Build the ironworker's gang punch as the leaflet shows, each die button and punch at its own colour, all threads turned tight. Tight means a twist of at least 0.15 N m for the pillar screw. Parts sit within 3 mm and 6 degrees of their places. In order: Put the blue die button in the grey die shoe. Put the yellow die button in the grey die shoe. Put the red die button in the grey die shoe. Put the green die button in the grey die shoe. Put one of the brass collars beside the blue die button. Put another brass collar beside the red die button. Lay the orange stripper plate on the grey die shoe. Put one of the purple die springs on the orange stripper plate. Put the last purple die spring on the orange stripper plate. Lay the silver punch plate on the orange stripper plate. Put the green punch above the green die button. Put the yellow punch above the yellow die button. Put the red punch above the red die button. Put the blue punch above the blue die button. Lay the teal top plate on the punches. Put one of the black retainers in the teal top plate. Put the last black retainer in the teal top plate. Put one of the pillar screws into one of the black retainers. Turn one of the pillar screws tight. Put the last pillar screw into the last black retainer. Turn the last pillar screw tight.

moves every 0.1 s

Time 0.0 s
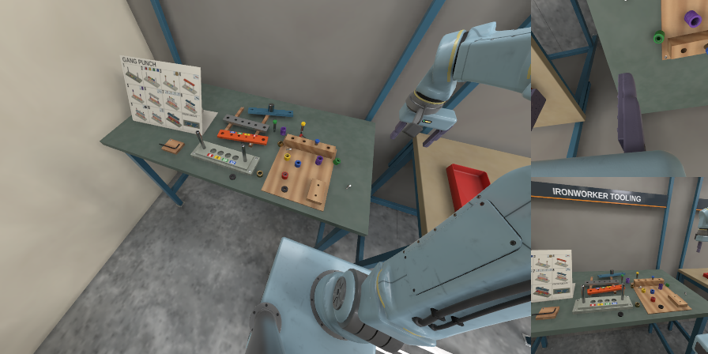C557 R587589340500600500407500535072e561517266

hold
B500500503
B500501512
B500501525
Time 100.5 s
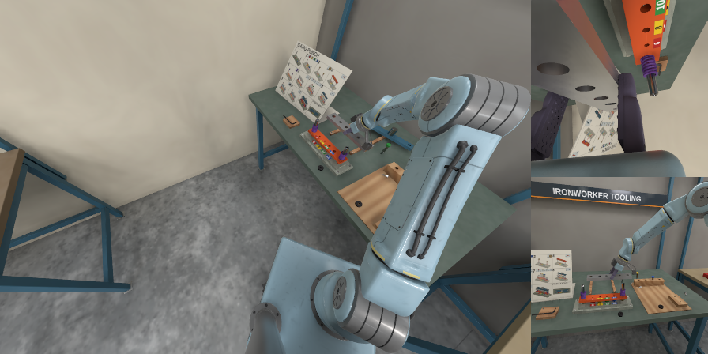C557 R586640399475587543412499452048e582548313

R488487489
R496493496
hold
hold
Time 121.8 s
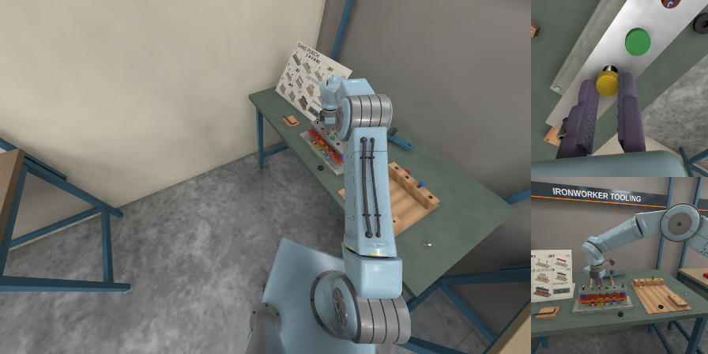C557 R570645406520598494479498402018e552568333

R500510499
R499505500
R500501500
hold
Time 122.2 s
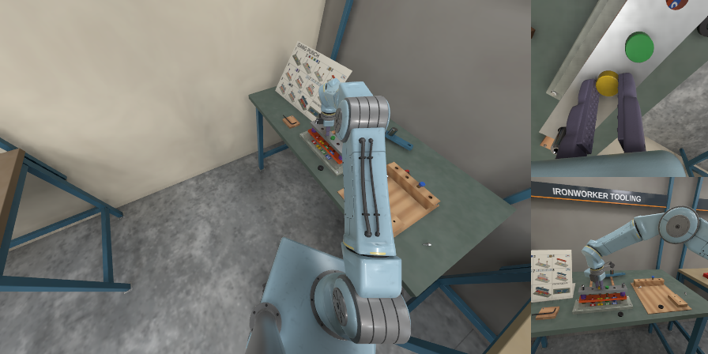C557 R570648406520598494479498402018e552569334

hold
R500500500500500500510
hold
hold
hold
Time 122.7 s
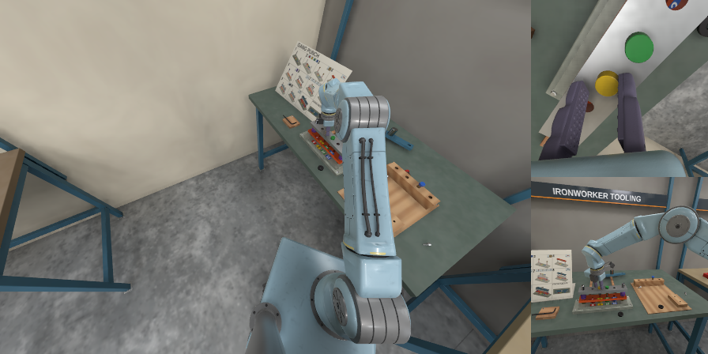C557 R570648406520598494479498402029e552569334

R500499500
R499494499
R501487498500501500500
R508482494500504500500
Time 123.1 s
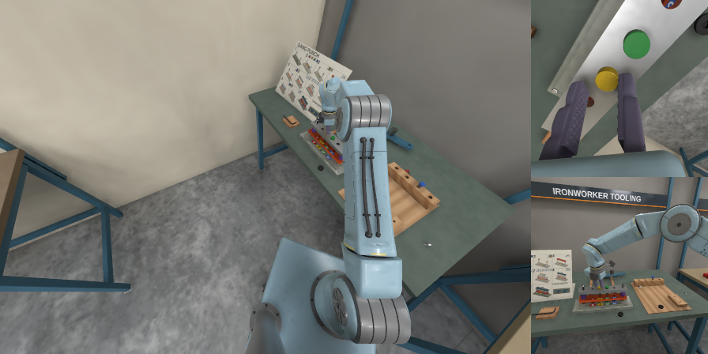C557 R570645406521598494479499402029e552567333

R519482490500508500500
R532492484500514500500
R542505478500519500500
R545511477500520500500
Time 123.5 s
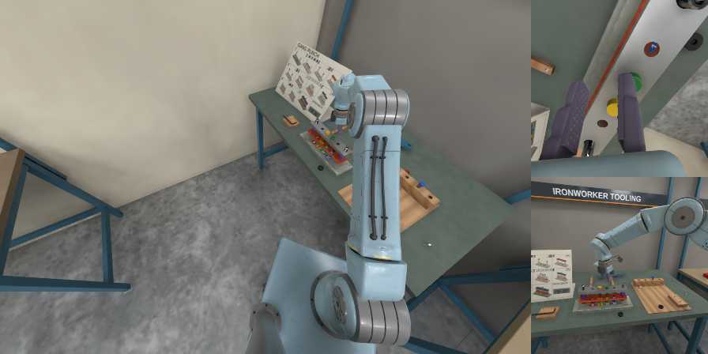C557 R582642399519598490460499408029e558562330

R546510476500521500500
R546510476500521500500
R545511476500520500500
R545511477500520500500
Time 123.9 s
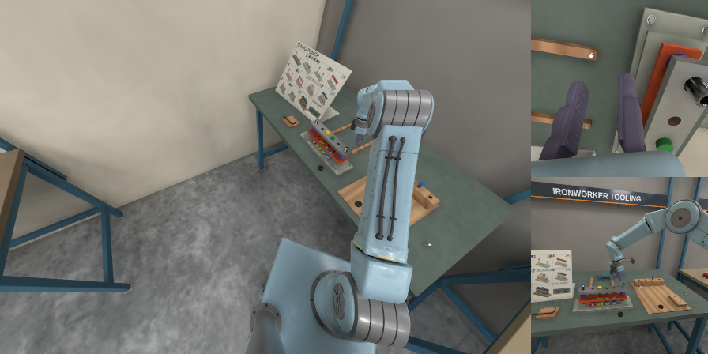C557 R600646390515598486436499423029e568562328

R546511477500521500500
R545510477501521500500
R545510476500521499500e522508498
R546510476500520499500e523510498
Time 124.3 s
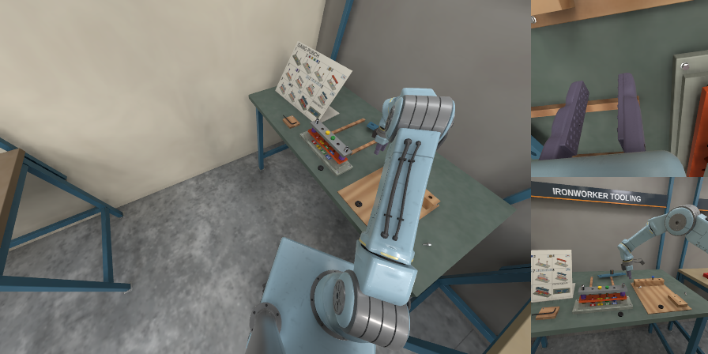C557 R620651380510598482415499447029e579565327

R544511478500520500500e526512497
R546511477500521500500
R545510477500520499500
R541509479500518499500
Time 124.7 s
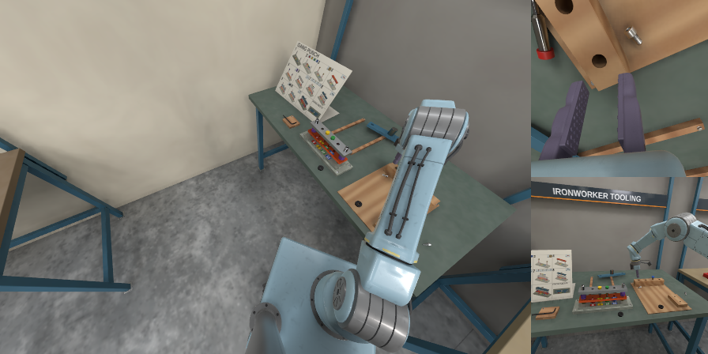C557 R643656368504598479402500480029e591570325

R537509481501517500500
R528507486501513500500
R517504491500508500500
R507501497
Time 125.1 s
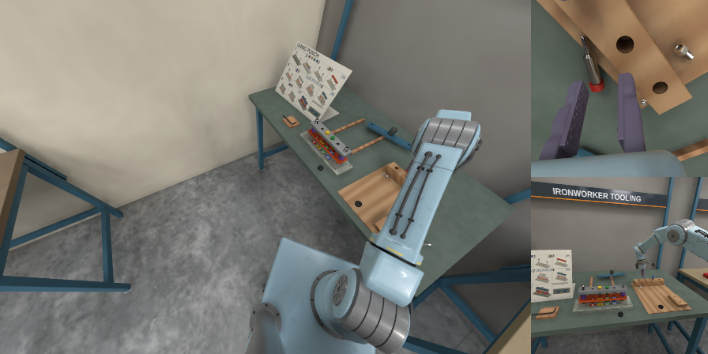C557 R655659362500598480400500500029e600576323

hold
hold
hold
R503506501500501500494
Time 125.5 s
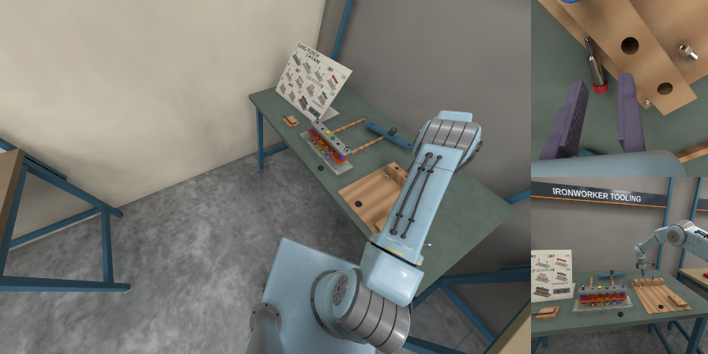C557 R656659362500598480400500500029e601576323

R507512501500503500500
R513520501500505500500
R515524502500505500500
R511524501500503500500
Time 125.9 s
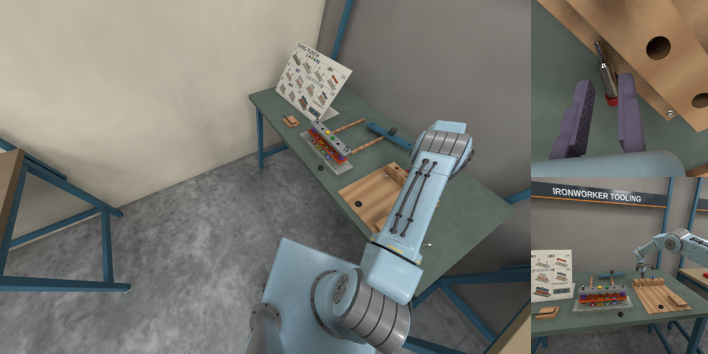C557 R661669362498598479400500507023e606585323

R505520501
R502514500500501499500
R502510499
R501504500500500500500
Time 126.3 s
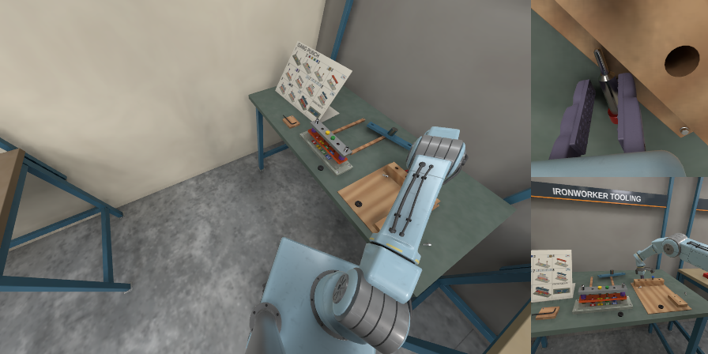C557 R663674362499598479400500508023e608591324

hold
hold
R500500500500500500477
hold
hold
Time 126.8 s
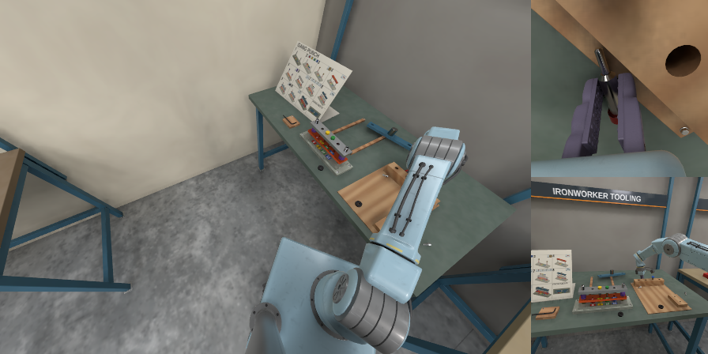C557 R663674363498598479400500508013e608591324

hold
hold
hold
hold
hold
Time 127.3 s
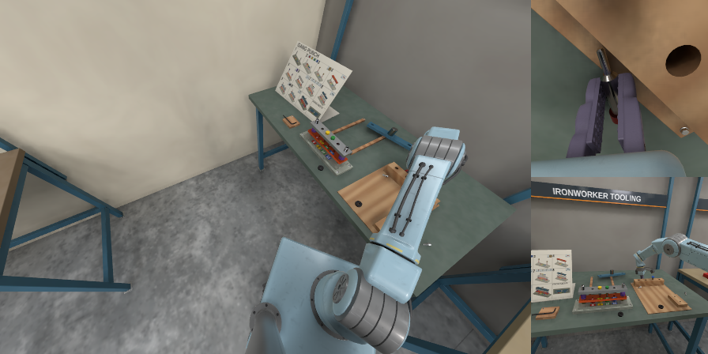C557 R663674363499598479400500508012e608591324

R500495500
R500487500
R501473500
R500461500
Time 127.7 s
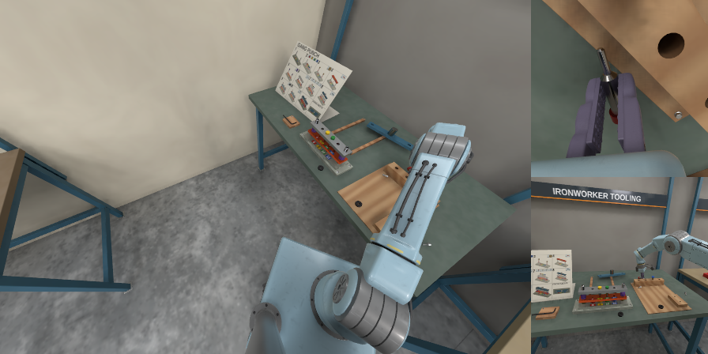C557 R663666362499598479400500508012e607587323

R497451499501498500500
R493450497501496500500
R483463492502491500500e480458492
R473481487504485500500e474454490
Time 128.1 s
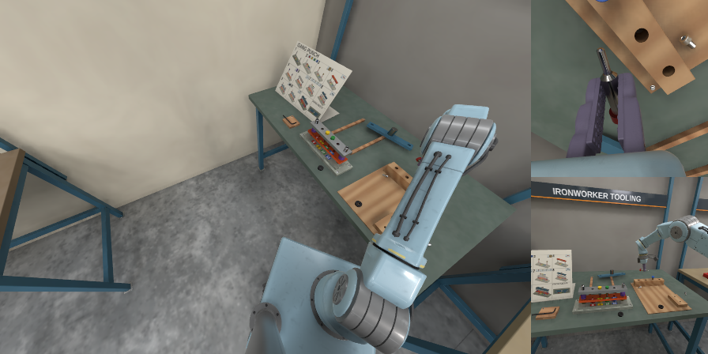C557 R657649360501598482400500497012e601572320

R467492485505482500500
R467498485504481501500
R468501485504481501500
R468501485505482502500
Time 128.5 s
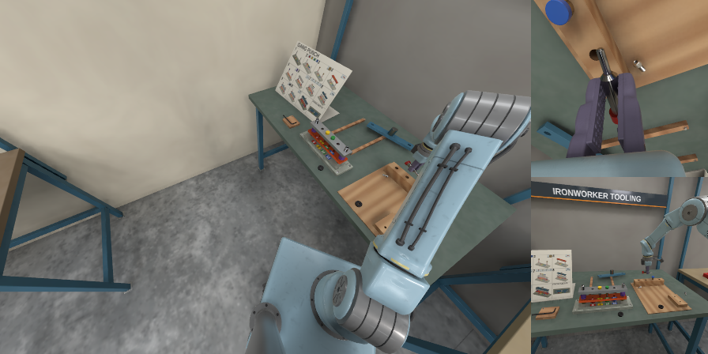C557 R643648353504599490405500469012e592554313

R467500485505482502500
R468502485504482502500
R467509486504482502500
R470518486504483502500
